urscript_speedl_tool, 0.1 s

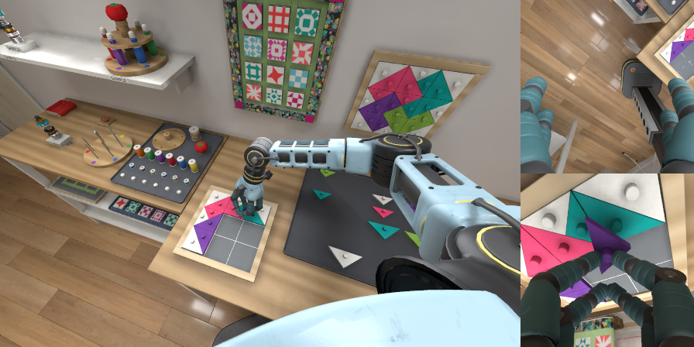R -51 604 321, -23 94 -25, 72 -1 -70, 7, tips 19 -12 131, 19 11 131, -19 6 130, -19 -5 130. L -515 133 174, 0 100 0, 93 0 36, 112, tips 19 66 131, 19 -66 131, -19 -66 131, -19 66 131. Base. Head -21 52. Camera 685, 0 79 61, 100 0 0

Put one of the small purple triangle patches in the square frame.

speedl(in_tool([-0.159, -0.097, 0.049, -0.24, 0.01, -0.58]), a=5) # right
rq_move(255) # right
set_thumb([0.000, 0.000, 0.000]) # right
set_index([0.000, 0.000, 0.000]) # right
set_middle([0.000, 0.000, 0.000]) # right
set_ring([0.000, 0.000, 0.000]) # right
speedl(in_tool([0.000, 0.000, 0.000, 0.00, 0.00, 0.00]), a=5) # left
rq_move(0) # left
set_thumb([0.000, 0.000, 0.000]) # left
set_index([0.000, 0.000, 0.000]) # left
set_middle([0.000, 0.000, 0.000]) # left
set_ring([0.000, 0.000, 0.000]) # left
set_base([0.000, 0.000, 0.00])
set_head([0.00, 0.00])
